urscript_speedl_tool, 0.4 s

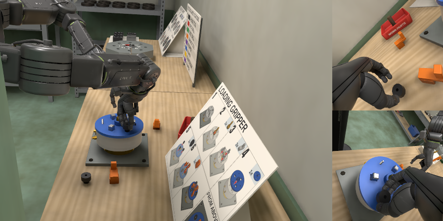R -84 468 873, 10 98 -15, -52 18 83, 25, tips 14 20 105, 20 58 106, 5 58 106, -9 34 55, -18 32 50. L -137 536 1151, 0 100 0, -100 0 -7, 34, tips 12 -16 104, 19 -62 105, 5 -63 105, -8 -34 55, -18 -33 50. Base. Camera 1447, 3 43 90, 100 -7 0

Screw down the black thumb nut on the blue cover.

speedl(in_tool([-0.001, -0.002, -0.001, 0.01, 0.37, 2.10]), a=5) # right
rq_move(233) # right
set_thumb([0.003, 0.030, -0.009]) # right
set_index([-0.002, -0.017, -0.005]) # right
set_middle([0.000, -0.015, -0.007]) # right
set_ring([0.000, 0.000, -0.007]) # right
set_little([0.003, 0.001, -0.007]) # right
speedl(in_tool([0.002, 0.001, -0.001, 0.00, 0.00, 0.00]), a=5) # left
rq_move(147) # left
set_thumb([0.000, 0.000, 0.000]) # left
set_index([0.000, 0.000, 0.000]) # left
set_middle([0.000, 0.000, 0.000]) # left
set_ring([0.000, 0.000, 0.000]) # left
set_little([0.000, 0.000, 0.000]) # left
set_base([0.000, 0.000, 0.000])
